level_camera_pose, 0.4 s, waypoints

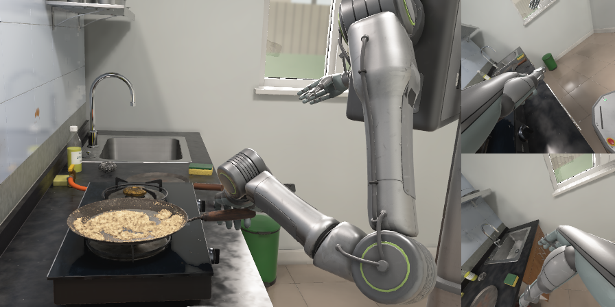R 303 206 1855, -84 53 -9, -6 7 100, 114, tips 18 -13 147, 25 124 148, 5 125 149, -15 125 145, -33 123 122. L 55 451 1013, 3 99 13, 6 13 -99, 0, tips 77 -114 95, 28 -96 125, 5 -100 132, -16 -94 126, -38 -82 108. Camera 550, 1 24 97, 100 -5 0
R576551714416553491494507600114t500500500i500500500m500500500r500500500l500500500 L514613503503599513506513401000t500500500i500500500m500500500r500500500l500500500

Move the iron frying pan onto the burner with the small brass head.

L514615498504600505505505400000r500501500l500500501
